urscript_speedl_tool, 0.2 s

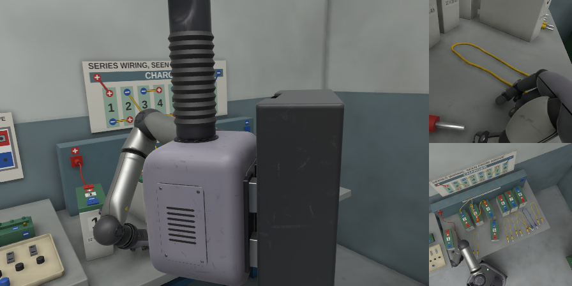R -233 488 804, -27 80 54, 89 0 45, 26, tips 12 13 104, 12 66 105, 6 36 59, -8 34 53. Base. Camera 503, -1 22 97, 100 4 0

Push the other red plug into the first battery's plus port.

speedl(in_tool([0.000, 0.000, 0.000, 0.00, 0.00, 0.00]), a=5)
rq_move(169)
set_thumb([0.005, 0.001, 0.000])
set_index([0.000, 0.000, 0.000])
set_middle([0.003, -0.001, 0.006])
set_ring([0.000, 0.000, 0.000])
set_base([0.000, 0.000, 0.00])
